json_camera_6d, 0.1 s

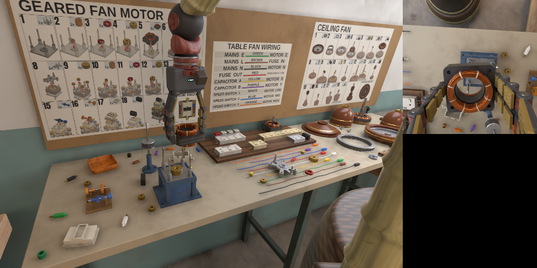R -43 -5 626, -3 91 41, -86 19 -47, 79. Camera 459, 4 -91 -41
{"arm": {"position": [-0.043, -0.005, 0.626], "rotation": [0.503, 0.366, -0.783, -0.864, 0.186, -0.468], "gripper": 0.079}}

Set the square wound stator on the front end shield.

{"arm": {"position": [-0.070, 0.009, 0.626], "rotation": [0.421, 0.385, -0.821, -0.906, 0.140, -0.399], "gripper": 0.067}}
